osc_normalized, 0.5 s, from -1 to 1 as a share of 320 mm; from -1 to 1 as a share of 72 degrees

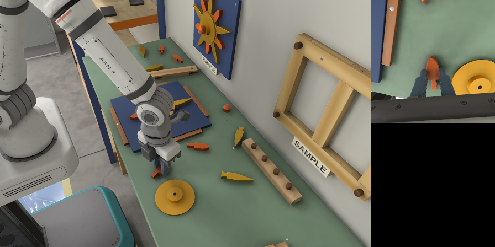R 365 -303 19, 0 0 -100, 29 -96 0, 21. Camera 192 -730 639, 36 61 -70, 86 -51 0

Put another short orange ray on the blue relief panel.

[0.046, 0.053, 0.130, -0.001, 0.000, -0.074, 1.00]
